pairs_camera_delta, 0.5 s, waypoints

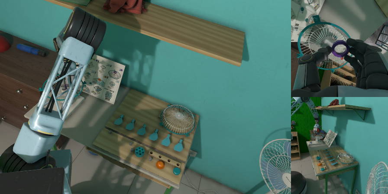R -469 -82 1272, -14 70 70, 20 71 -68, 53, tips 0 -36 175, 30 29 177, 0 40 178, -30 28 176. Camera 1151, 14 -69 -71

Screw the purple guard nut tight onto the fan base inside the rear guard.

position x=-57 y=-32 z=+27 rotation rx=+1.7 ry=-8.7 rz=-8.6 grip=-14 thumb thumb_x=+0 thumb_y=+11 thumb_z=-3 index index_x=+0 index_y=-2 index_z=-1 middle middle_x=+0 middle_y=-16 middle_z=-3 ring ring_x=+0 ring_y=-1 ring_z=+0
